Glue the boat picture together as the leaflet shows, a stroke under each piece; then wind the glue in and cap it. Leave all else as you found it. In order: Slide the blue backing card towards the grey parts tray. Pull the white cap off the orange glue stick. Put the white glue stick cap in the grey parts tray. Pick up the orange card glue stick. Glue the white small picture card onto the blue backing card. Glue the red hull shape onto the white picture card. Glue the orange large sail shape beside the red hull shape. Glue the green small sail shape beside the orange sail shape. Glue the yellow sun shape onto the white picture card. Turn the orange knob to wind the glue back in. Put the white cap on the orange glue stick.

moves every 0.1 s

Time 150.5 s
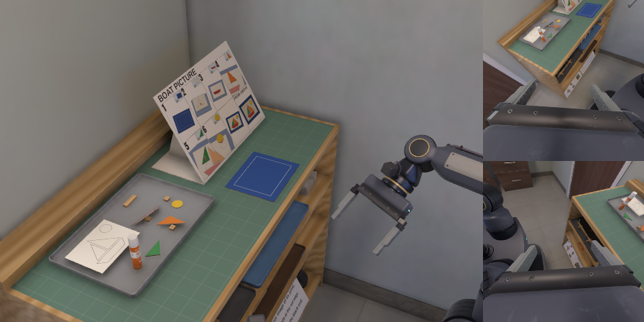C537 R560717472436564457434483573110e655676445 L497697380479565573597522509110e571689302

hold
R500498500 L500498500
R500493500e500493500 L500493500e500493500
R500486500e500485500 L500486500e500485500
R500480500e500480500 L501480500e500480500
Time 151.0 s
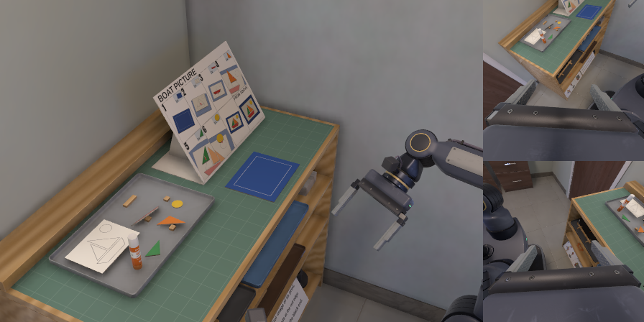C537 R560713472436564457434483573110e655673445 L497693380479565573597521509110e571685302

R501475500e500479500 L501475500e499478501
R501474500e500479500 L500474500e499478501
R500477500e500480500 L500477500e499479501
R500480500e500480500 L500480500e500480500
R500481500e500480500 L500480500e500480500
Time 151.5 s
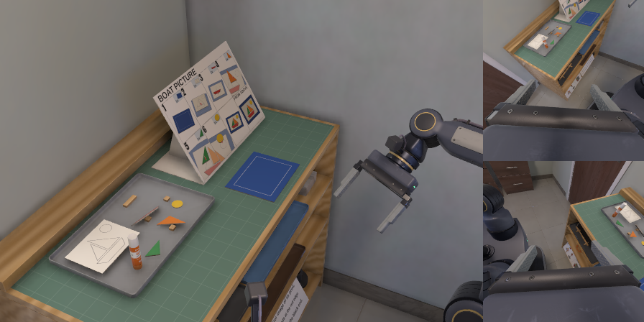C537 R560700472436564457434483573110e655662445 L497680380479565573597521509110e571674302

R500481500e500480500 L500481500e500480500
R500479500e500480500 L501479500e500480500
R500480500e500480500 L501480500e500480500
R501481500e500480500 L500481500e500480500
R501481500e500480500 L500480500e500480500
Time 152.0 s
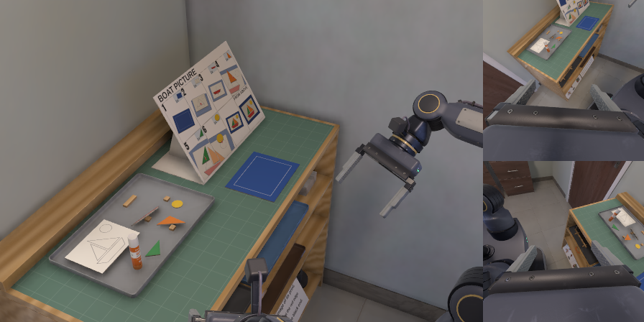C537 R560689472436564457434483573110e655651445 L497669380479565573597521509110e571663302

R500480500e500480500 L500480500e500480500
R500484500e500480500 L500484500e501481499
R500491500e500485500 L500492500e501487498
hold
L501499500
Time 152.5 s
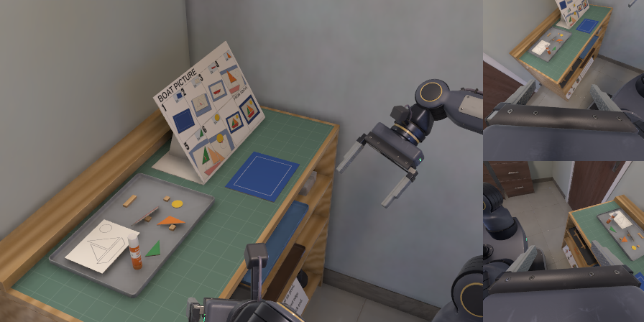C537 R560683472436564457434483573110e655642445 L497664380479565573597521509110e571655301

hold
hold
L500499500
B502499501
B508495503
B516489506
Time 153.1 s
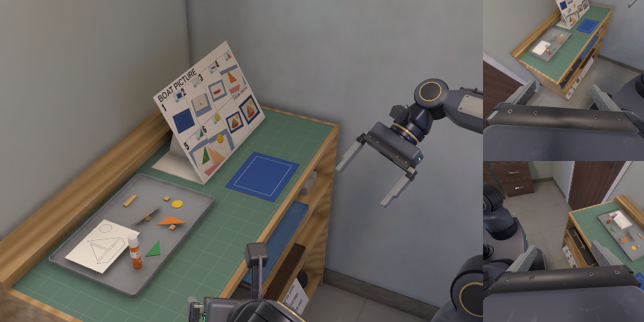C537 R559683473436564457434483573110e655642447 L496663381479565573597522509110e571655303

B525483510
B534478513
B541474515
B547471518
B552468520
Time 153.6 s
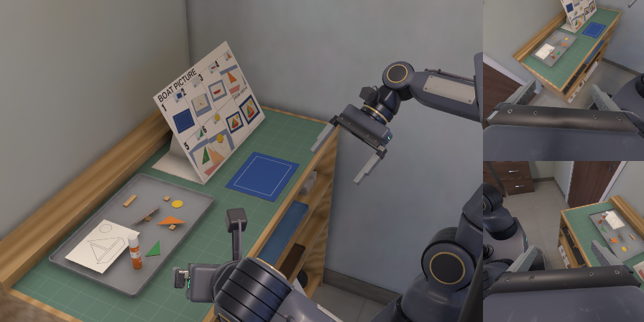C537 R546683493439564454430483569110e643642471 L488663398475565572597522514110e567655323

B555466521
B555466521
B554466521
B553467520
B550469519
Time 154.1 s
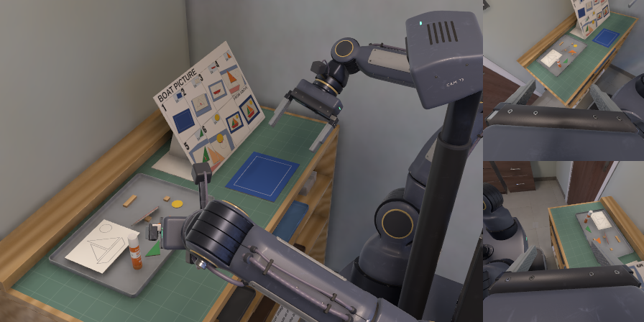C537 R525683521443564449425483564110e623642507 L474663422469565569595522522110e559655353

B545472517
B537476514
B530480512
B521486509
B512492504
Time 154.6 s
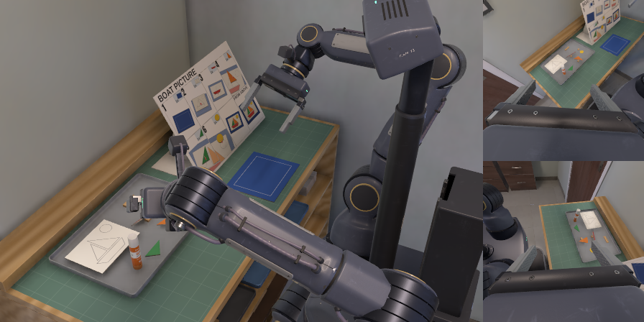C537 R509684538445564446421484560110e609642529 L464663437466566567594521527110e553655372

hold
hold
hold
hold
hold
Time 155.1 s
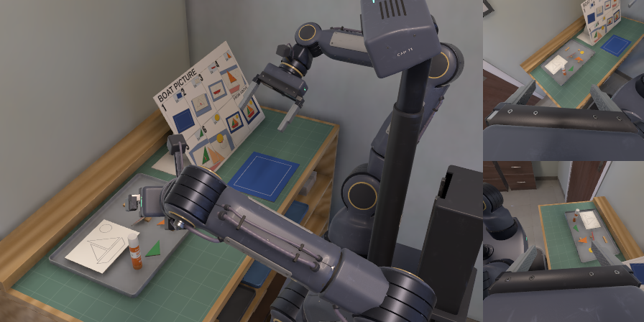C537 R509683539445564446421483559110e608642531 L464663437466565567594521527110e552655373

hold
hold
R500511508500505498470
R500525518500510495500
R501537527500515492500
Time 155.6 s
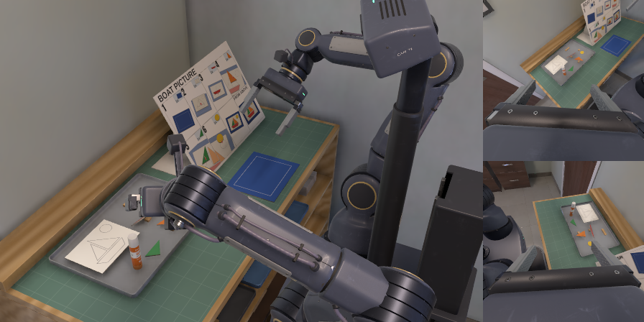C537 R509691544443567451427487567110e607642530 L464663437466565567594521527110e552655373

R501545533501519491500
R501549536502521490500
R502550537502521489500
R502550537501522489500
R502548536501521490500
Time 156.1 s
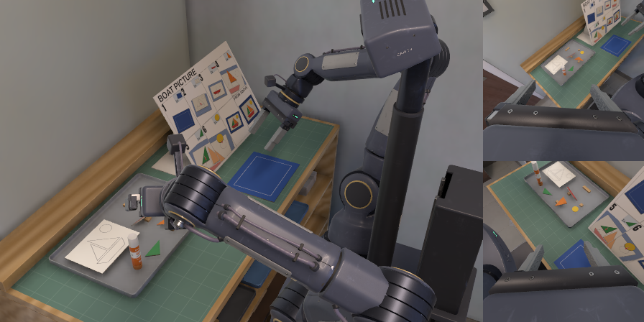C537 R509718564443579475457498590080e599640533 L464663437466565567594521527110e552655373

R502550537501521490500
R502549536501521490500
R503548535502521490500
R503545532502519491500
R503537524501514493500
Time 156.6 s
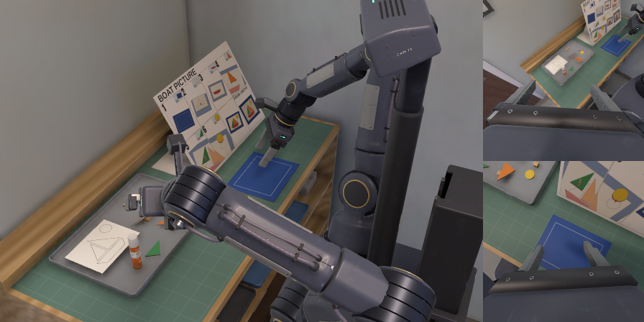C537 R510742581452588495490500599080e582640544 L464663437466565567594521527110e552655373

R502527515501508496500
R501514507501504498500
hold
hold
hold
hold
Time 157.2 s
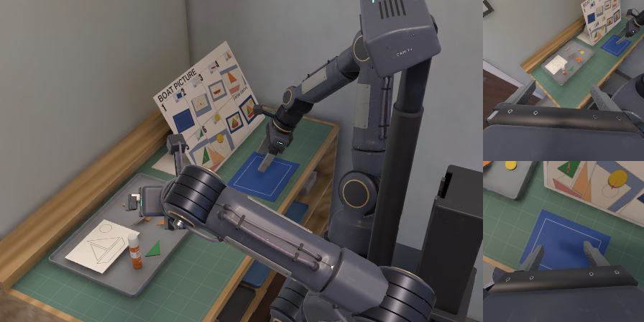C537 R510750585456590499498500600080e577641549 L464663437466565567594521527110e552655373

hold
hold
R500499500
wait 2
R501512499 L496509507499499499460
R501523499 L491520516498497497460
R501525500 L487531524497496495460
R501520500 L484538529496495495500
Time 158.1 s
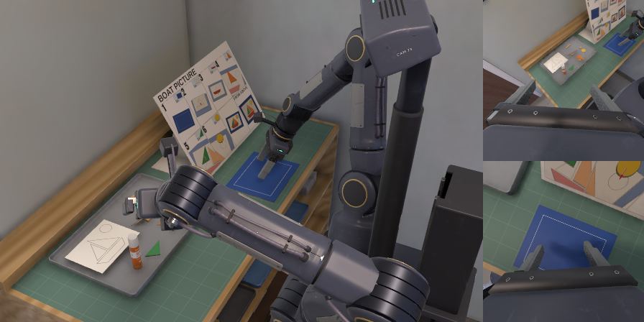C537 R511757585456590499498500600080e573643553 L460672443466569564594518530109e549652376

R500514500 L483540531496495495500
R500510498 L482540531496495494460
R501506489 L482541532496494494500
R500502480500501500500 L482542532496494495500
R499502474 L483541531496495495500
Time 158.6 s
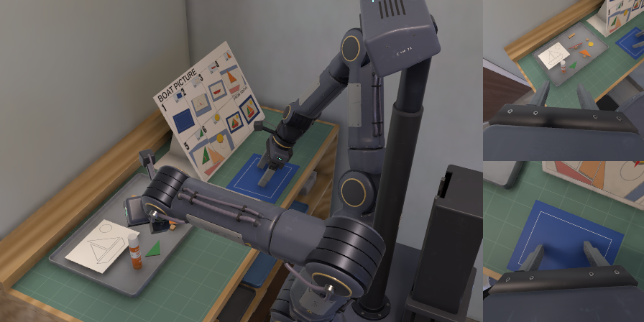C537 R511761581455589500498500600080e572644555 L450695461469577555592510538055e534643387

R498502472 L482541531496495494500
R496502472 L482540532496494494500
R493502473 L482540532496494494500
R490502474 L483539531496495495500
R489502474 L484538530497495495500
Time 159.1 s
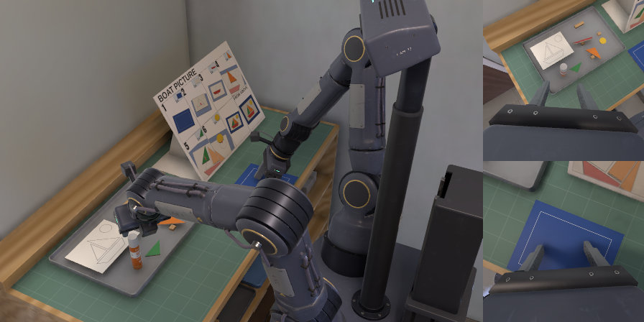C537 R507761567455589500499500600080e571642551 L440718478474585546588503547055e510639404

R489502476 L486531525497495496500
R491501478 L490521517498497498500
R494493485 L495511510499498499500
R498482494
R500471498
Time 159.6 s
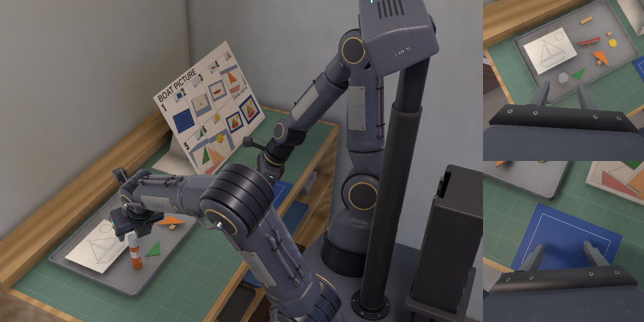C537 R503758559456590499498500600080e570640545 L435728487476588541586500551055e499641414

R501467499
R501470500
R501477500
R501488500
R500496500
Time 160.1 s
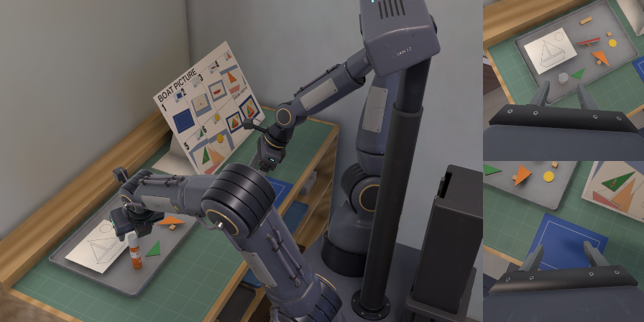C537 R504745559455590499499500600080e584639540 L435728487475588541586500551055e499641414

hold
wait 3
R501500499 L501499499
R502500499 L502498499
hold
hold
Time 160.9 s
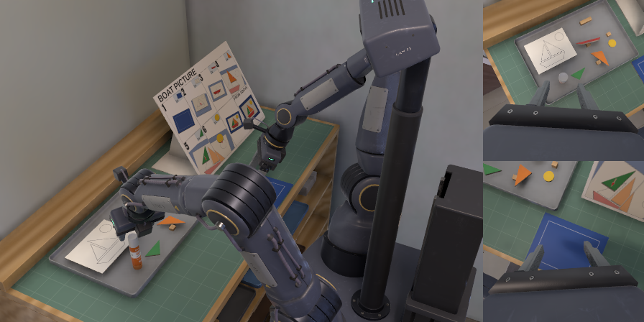C537 R504745559456590499498500600080e584639540 L435728487475588541586500551055e499641413

hold
L498508503
L496516507
L495520509
L495521510
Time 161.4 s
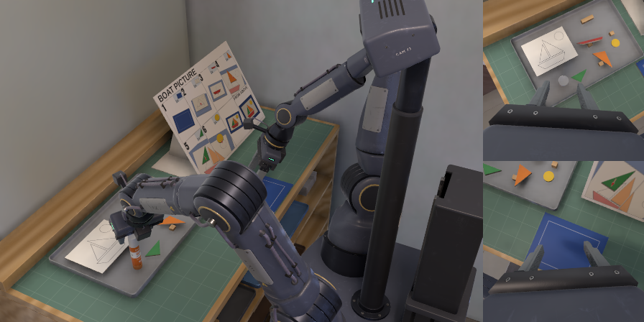C537 R504745559456590499498500600080e584639540 L433734489475588541586500551055e495642417

L495519509
L496517508500501500460
L498509504
hold
hold
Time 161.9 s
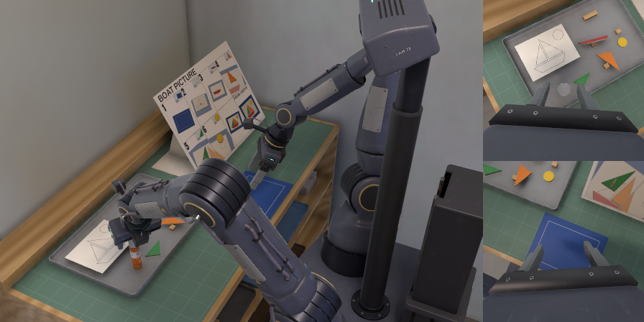C537 R504745559456590499498500600080e584639540 L431741493476588541586500551054e489644422

hold
L501500500
hold
hold
R499498499499500501465 L501498499
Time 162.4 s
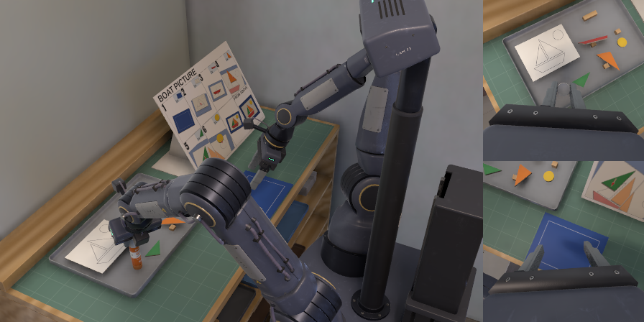C537 R504745559456590499498500600080e584639540 L431741493476588541586500551024e490644422

R493490495494501505500 L501486499
R487480492488503509500 L501472501502500499500
R482472489484503513500 L503460505507501495500
R478467487482504516500 L505455510512502491500
R476465487482504517500 L508460515517504487500
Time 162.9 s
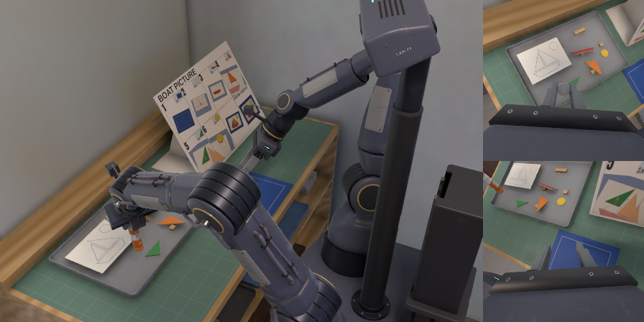C537 R496734555440578483501523597045e587639541 L432725495482585550586489549024e493643416

R476464488481504517500 L509467518521505484500
R477464488480504518500 L509470519523505483500
R478464489481504517500 L509472518522505483500
R478463489481504517500 L509472518522504483500
R478464489481504517500 L508472517522504483500
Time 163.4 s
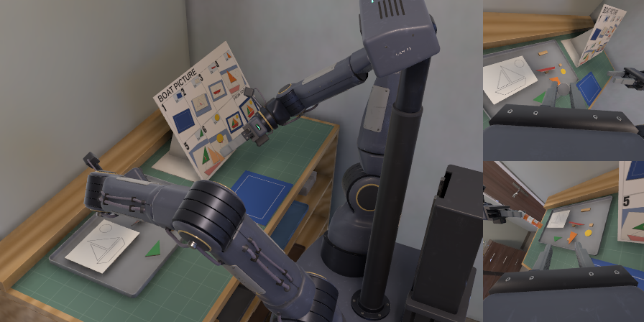C537 R484716549420550466497553585045e586639541 L436710504508562578581451531024e487647411

R479464490481504517500 L508472517522505483500
R479464490481504517500 L508472516522505483500
R479464490480504517500 L508471515523504483500
R480464491480504517500 L508471515522504483500
R481464492481504517500 L507471514522504483500
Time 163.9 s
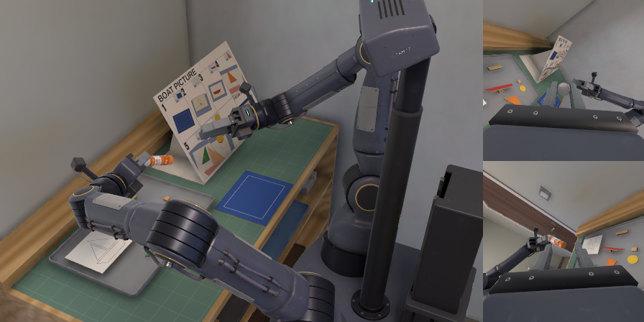C537 R471694543407504463480579558045e577638541 L440693515530514594559419493024e476656409

R482465492482504516500 L506471513521504484500
R484469492484503514500 L506473512520504485500
R488475494486503512500 L506476510518504486500
R494487497492502507500 L503487505510502492500
hold
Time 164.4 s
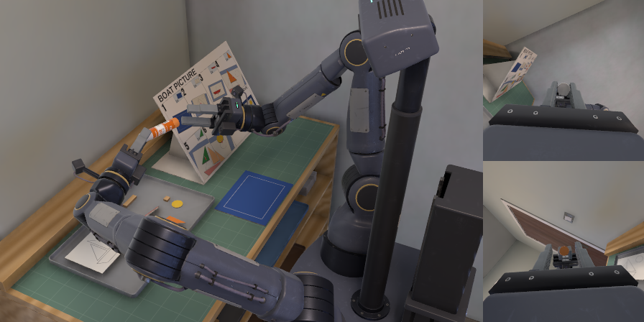C537 R463680541408474471464585538045e568639541 L442680520535475590536415462024e467664411

L502499500
R501499499
hold
hold
L502500500
L502500501
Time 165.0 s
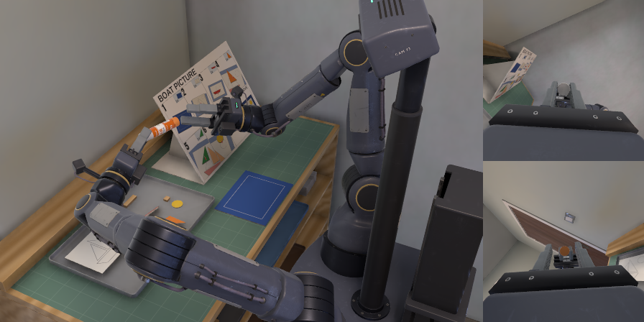C537 R463680540408474471464585538045e568639541 L443681521535475590536415462024e467664411

hold
hold
hold
R494500492
R486500484
R481500481
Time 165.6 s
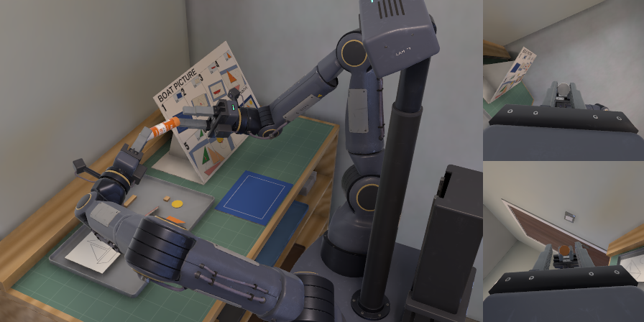C537 R459680537408474471464585538045e566639541 L443681521535475590536415462024e466664411

R481499480
R482499481499499500500
R485500484499499499460
R492500491500500500460
R499499497500500500460
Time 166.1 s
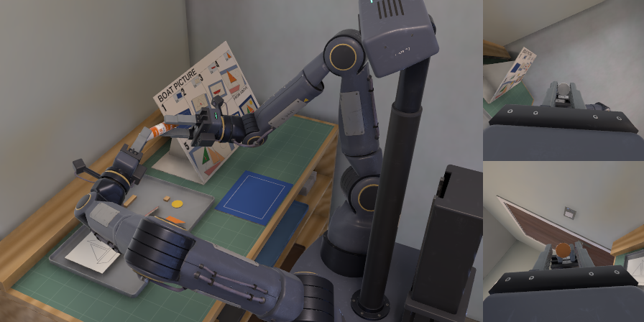C537 R450681528408474471464586537045e558639539 L443681521535475590536415462024e466664411

R501499499500500500500
R501499500500500500460
R501499500
hold
hold
R503499500 L500500499
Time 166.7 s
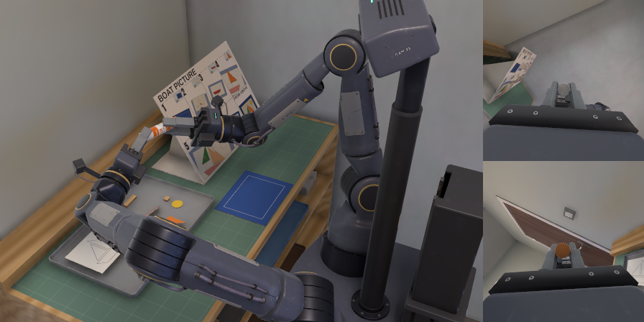C537 R450680528408474471464586537023e559639539 L443680521535475590536415462024e467664411

R506499504 L496500495
R511499509 L491500490
R514500511501500500500 L490503488498500502500
R516504510504499498500 L492508489495499504500
R523514510510496494500 L496520490487497510500
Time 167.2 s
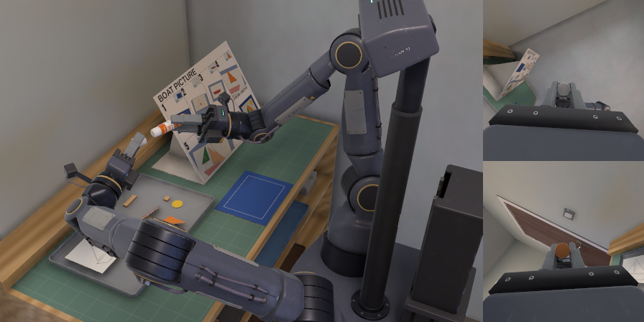C537 R456681532408476469465585539023e563639540 L439683516535479591539415466024e467664409

R531523513517494490500 L498532489480496515500
R537528515522493488500 L499536488478496517500
R541533517524492486500 L498538486477495518500
R542535517524492485500 L497538486476495519500
R542534517525492485500 L497537486476496518500
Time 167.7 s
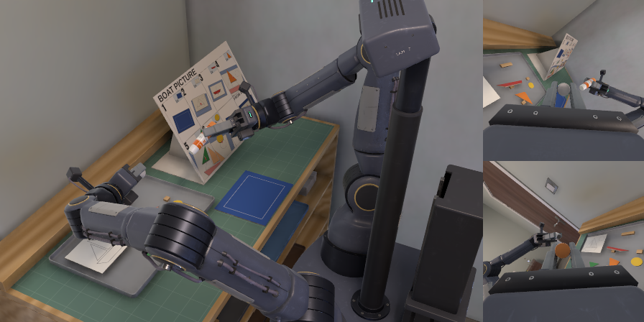C537 R475697541411512455476570567023e580639542 L437702509526528593566425504024e477655409

R542534518525491485500 L496537485476496518500
R543534520525491485500 L495537484476495518500
R543534521525492485500 L495537483476495518500
R542532520524492485500 L496535483477495518500
R543533520525491485500 L495535482477495518500
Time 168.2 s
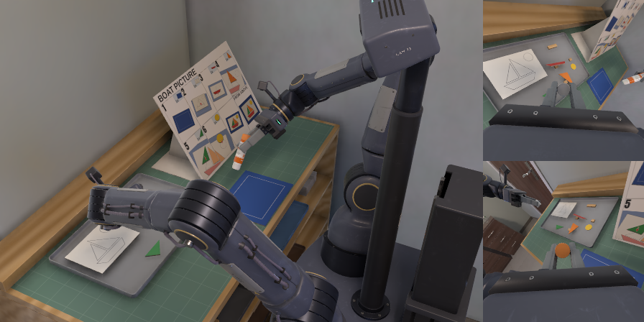C537 R498716552428555458478539590023e594640539 L434723501501570571584460538024e486647413

R544533521525492485500 L494534481477495518500
R543532522525492485500e519505495 L495530483478496517500
R541531521523492486500 L496524486482496514500
R532527516518494489500 L498514491489498508500
R521521510512496492500 L500504496496499503500
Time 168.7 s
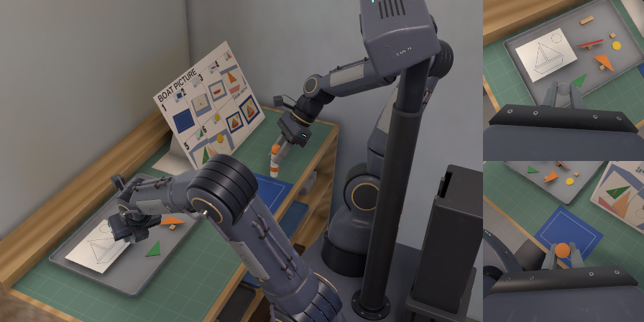C537 R520733564449584480470505595023e603642536 L432738493476587542586499551024e492643423

R510512504507497496500
R503503500502499499500
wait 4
L500499499
hold
hold
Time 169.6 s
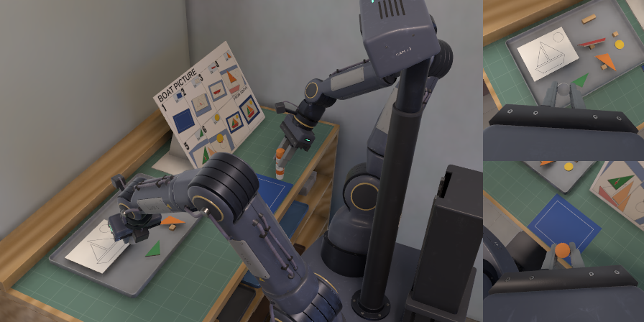C537 R523737565453587484468500595023e602641536 L431738493475588541586500551024e493643423

hold
R493505491 L501513499
R484511481499500500500 L501528499
R476516473498500500500 L500539499
R473517469498500500500 L500541499
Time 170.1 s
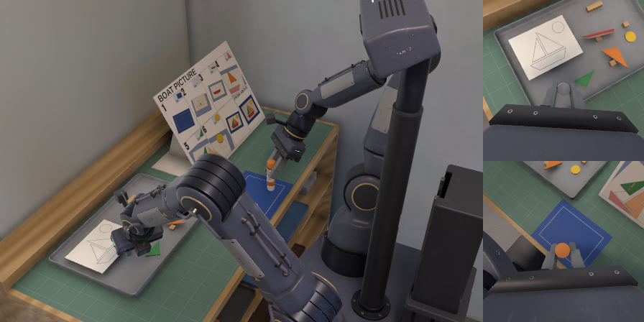C537 R515742557453587482468502595023e596640538 L431751493476588541586500551024e487646427

R476516471498500501500 L501531500
R481513477498500501500 L501519499
R490509487 L501512499
R496507494 L501509499500500500521
R500506498
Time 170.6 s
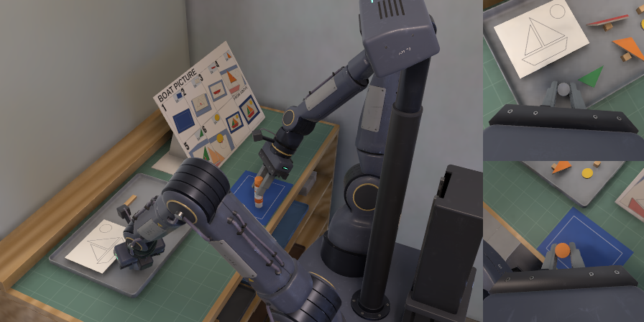C537 R507749548453586480468504595023e584639541 L431760493475588541586500551024e481650430

R501505500
R500503504 L501500500
R499503508
R498503511
R498503511
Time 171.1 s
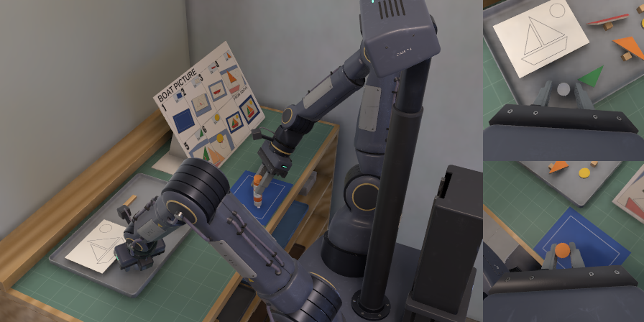C537 R507749551453586480468505595023e581639542 L431761493476588541586500551045e481650430

R498503511
R498503511 L501497499
R499503511 L503486496
R499503511 L506473495501501500500
R499503511 L515464504503506500500
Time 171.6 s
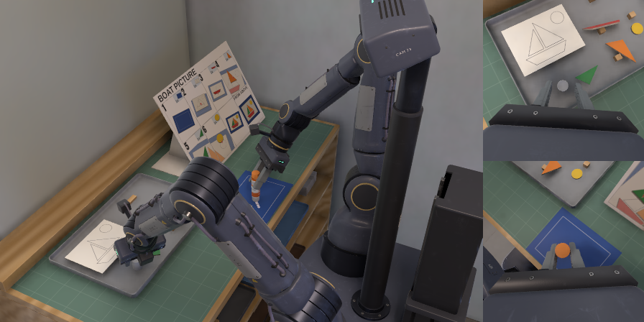C537 R505749556452586479468505595023e577639543 L433753491476587543587499550045e484647427

R499503512 L523461517505513499500
R499503512 L530465531508519498500e502499478
R499503511 L534473541510522498500e490506485
R498503512 L536475546511524498500
R498503512 L537476546511524498500
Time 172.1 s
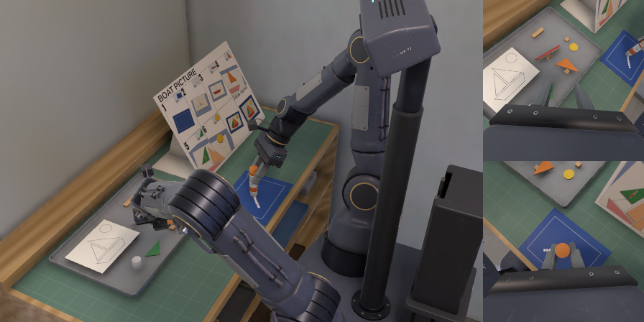C537 R504749562452586480468505595023e574639545 L450736511499579561599492513045e485647419

R499503511 L537476546511524498500
R499503511 L538475546512525498500
R499503511 L537475545512525498500
R499503511 L537475545511524498500
R499503512 L538475544511524498500e477522524
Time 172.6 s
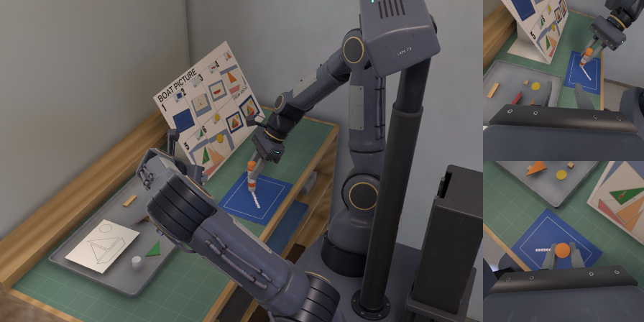C537 R503749568452586480468505595023e571640546 L470723537532565569593491465045e474655425

R499503512 L539475543512524498500e477525529
R499503511 L536476540511523498500e482524534
R499501510 L534477538510522499500e487524539
R500492506 L529481532509519499500
R500479502500499501500 L521486523507514499500
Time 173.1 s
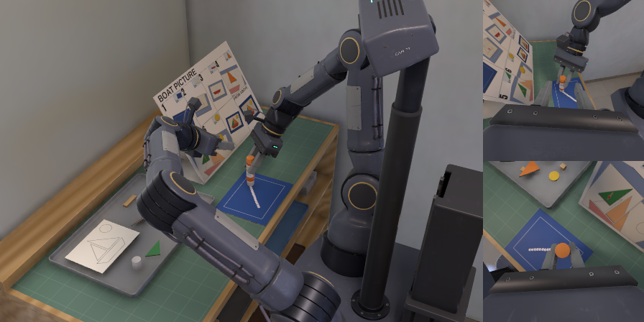C537 R502747572453586480468504595023e569641547 L487711558561551561571499430045e466667444

R497465496497495506500 L512491510504507499500
R495458493495490511500
R493457492493486515500 L500499499
R492458491492485517500
R492458491491484518500
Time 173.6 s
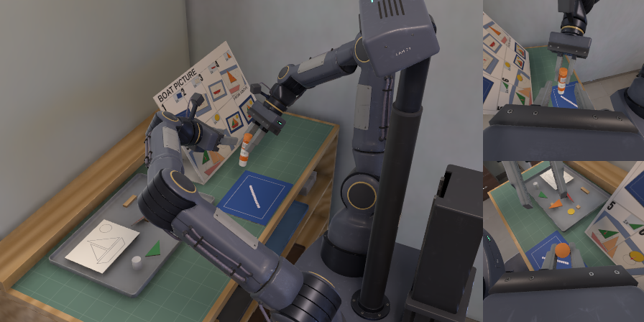C537 R498724569440569459447504585023e577640545 L489710559563550560569500427045e465670448

R493459491491484518500
R495465492492487515500
R496472493494490512500
R498484496497494508500
R500495498499497503500
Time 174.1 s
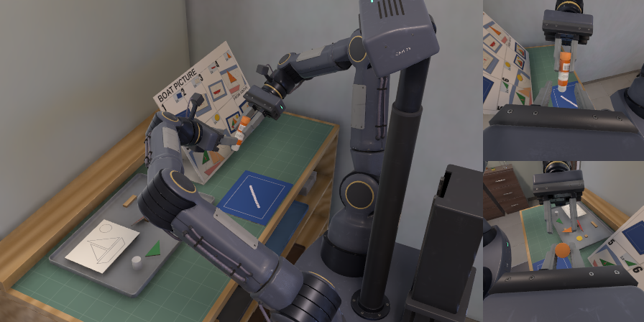C537 R496710566437550441431499573023e575641547 L489710559563550560569500427045e465670448

hold
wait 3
R500499498
hold
R500499498
hold
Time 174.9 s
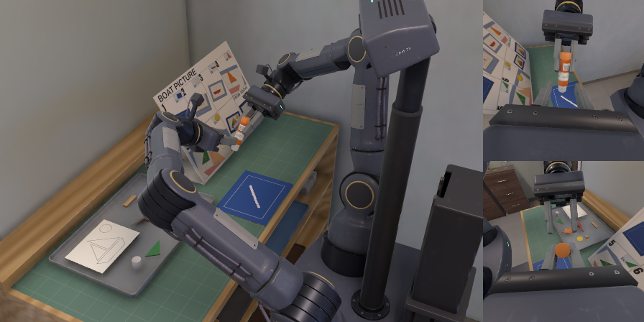C537 R496710566437550440431500572023e574641548 L489710559563550560569500427045e465670448

hold
L508505505
L515510512
L519513516
L518513515
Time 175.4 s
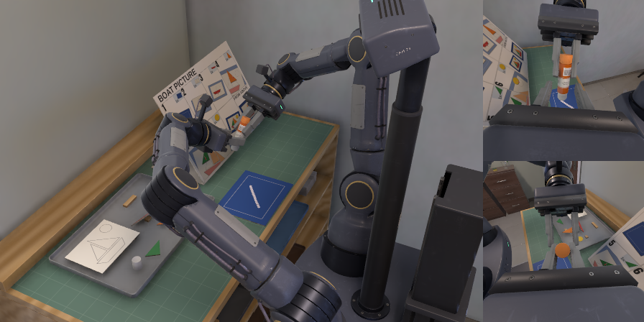C537 R496710566437550440431500572023e574641548 L495715565563550559569500427045e466671452

L518513514
L515511512501500500460
L509506507501500499460
L503502502500500500460
hold
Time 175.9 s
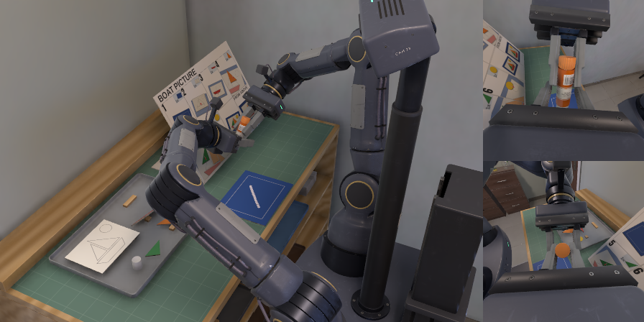C537 R496710566437550440431500572023e574641547 L500719570563549560569500427041e467674458

hold
L501499498501500500466
hold
hold
R500499499499500500517 L501499499500500500500
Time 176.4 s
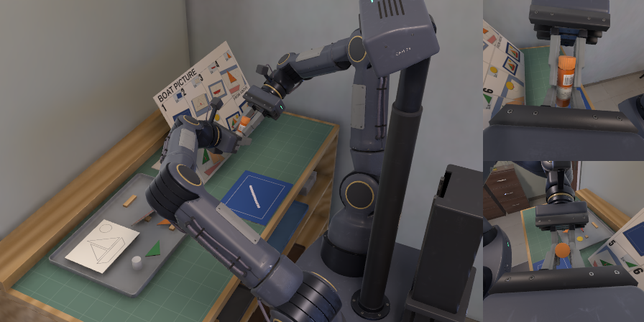C537 R496710566437550440431499572023e574641547 L500719570563549560569500427023e467674458

hold
hold
L501498498
hold
hold
